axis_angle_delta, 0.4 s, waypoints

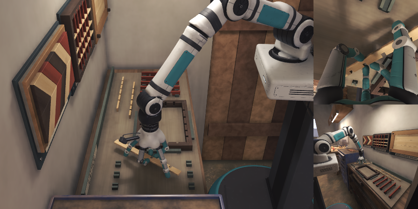R 573 339 43, 0 0 -100, -50 -87 0, 21, tips 0 -19 132, 93 -30 144, 11 15 132, -10 15 132, -96 -31 142. Base. Camera 463 1218 881, 8 -83 -56, -100 -9 -1

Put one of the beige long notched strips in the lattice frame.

position: 0.0 0.1 0.2; rotation: -0.68 0.73 -0.02 0.1; gripper: 0.6; thumb: 0.0 0.4 -0.3; index: -0.4 0.1 0.1; middle: 0.0 -0.4 -0.2; ring: 0.1 -0.4 -0.2; little: 0.5 0.2 0.2
